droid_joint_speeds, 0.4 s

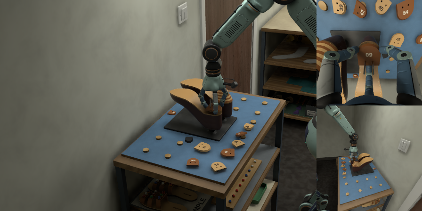R joints -17 27 106 -2 42 -42, 451 139 148, -2 0 -100, 49 87 -1, 55, tips 0 -36 146, 30 18 146, -30 17 146. Torso joints 309. Base. Camera -188 1582 1001, 47 -75 -47, -86 -50 -7

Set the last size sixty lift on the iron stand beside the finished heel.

[0.00, 0.03, 0.00, 0.00, -0.03, 0.00, 0.72, 0.000, 0.000, 0.000, 0.000, 0.000, 0.000, 0.000, 0.000, 0.000, 0.000, 0.000, 0.000, 0.000]
